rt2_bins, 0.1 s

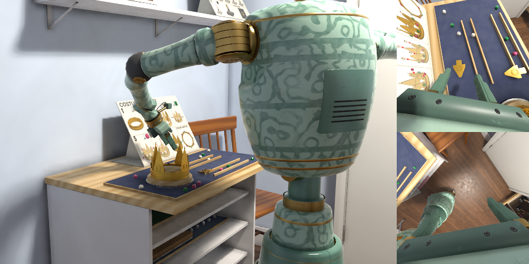R 351 -448 370, 0 0 -100, 0 -100 0, 110. L 577 198 105, 18 -57 -80, -98 -10 -15, 56. Base. Camera -966 865 438, 88 -45 -17, -46 -89 0

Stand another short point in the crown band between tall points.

0 128 128 128 128 128 128 0 133 122 121 124 136 140 125 128 128 128
